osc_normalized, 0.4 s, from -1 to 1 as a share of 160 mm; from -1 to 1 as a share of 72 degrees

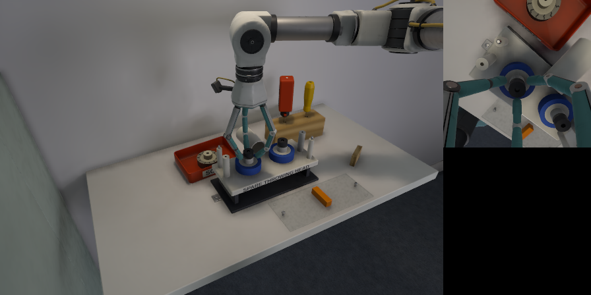R 430 -396 125, 0 0 -100, -56 -83 0, 37, tips 0 -25 200, 21 12 199, -21 12 200. Base. Camera 260 207 586, 31 -75 -58, -94 -35 -4

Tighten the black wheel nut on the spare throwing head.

[0.000, 0.000, 0.000, 0.000, 0.000, 0.000, 0.72, 0.000, 0.050, 0.000, -0.043, -0.024, 0.000, 0.031, -0.018, 0.000, 0.000, 0.000, 0.000]
